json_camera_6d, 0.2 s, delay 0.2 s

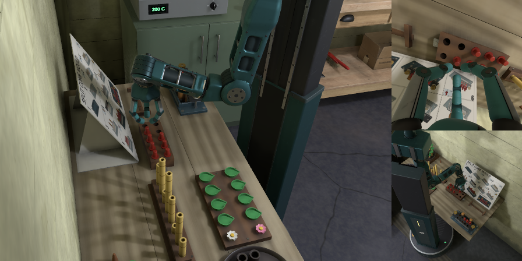R -161 -42 1314, -5 76 65, 9 65 -76, 20, tips 0 -18 153, 16 9 152, -15 9 152. Base. Camera 1741, 6 -77 -64
{"arm": {"position": [-0.161, -0.042, 1.314], "rotation": [0.995, -0.023, 0.101, 0.092, 0.648, -0.756], "gripper": 0.020, "thumb": [0.000, -0.018, 0.153], "index": [0.016, 0.009, 0.152], "middle": [-0.015, 0.009, 0.152]}, "base": [0.000, 0.000, 0.000]}

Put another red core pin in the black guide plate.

{"arm": {"position": [-0.163, -0.016, 1.334], "rotation": [0.994, -0.025, 0.111, 0.101, 0.643, -0.759], "gripper": 0.020, "thumb": [0.000, -0.018, 0.153], "index": [0.016, 0.009, 0.152], "middle": [-0.016, 0.009, 0.152]}, "base": [0.000, 0.000, 0.000]}
